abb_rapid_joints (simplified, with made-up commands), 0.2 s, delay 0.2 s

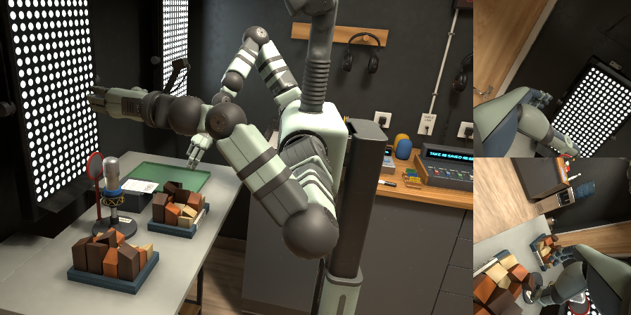R joints 147 29 49 139 21 6 -72, 375 -22 231, 36 -4 -93, 13 99 1, 58, tips 12 4 105, 20 74 105, 5 74 105, -9 34 55. L joints 144 93 80 117 42 -9 11, 472 310 515, 45 -89 -9, -90 -44 -4, 81, tips 13 10 103, 18 -89 104, 3 -89 105, -11 -90 102. Torso joints 825. Base. Camera 174 1060 710, 6 -92 -38, -99 -10 7
T_ROB_R: MoveAbsJ [147.1,28.8,49.3,138.9,20.7,5.6,-72.1], v10, fine, tool0;
T_ROB_R: g_MoveTo 57.5;
T_ROB_R: Set_thumb [12.4,4.2,104.7];
T_ROB_R: Set_index [19.9,74.3,105.3];
T_ROB_R: Set_middle [5.0,74.3,105.1];
T_ROB_R: Set_ring [-8.7,33.9,55.4];
T_ROB_L: MoveAbsJ [143.9,92.8,80.5,116.7,42.2,-8.9,11.2], v10, fine, tool0;
T_ROB_L: g_MoveTo 80.6;
T_ROB_L: Set_thumb [12.6,10.3,103.3];
T_ROB_L: Set_index [17.8,-89.0,104.3];
T_ROB_L: Set_middle [3.4,-89.5,105.3];
T_ROB_L: Set_ring [-10.6,-90.1,102.1];
Set_torso [825.0];
Set_base [0.0,0.0,0.0];

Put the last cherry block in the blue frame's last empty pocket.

Stop;
